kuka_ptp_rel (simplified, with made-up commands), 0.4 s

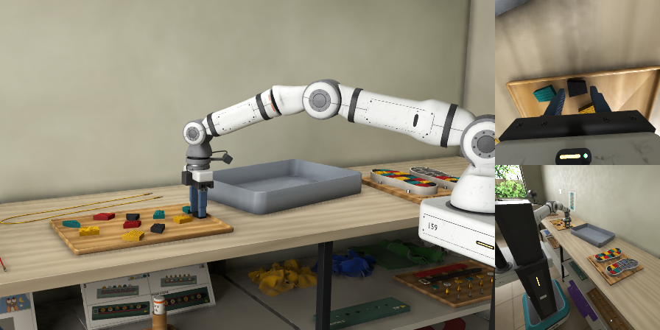R joints 50 73 39 0 67 131, 545 -575 28, 1 -1 -100, 1 100 -1, 49. Torso joints 507. Base. Camera 1242 1019 492, -46 -87 -19, -88 47 1

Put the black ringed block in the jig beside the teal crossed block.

PTP_REL {A1 -0.02, A2 0.13, A3 -0.23, A4 -0.03, A5 0.09, A6 0.02}
GRIP(31.8)
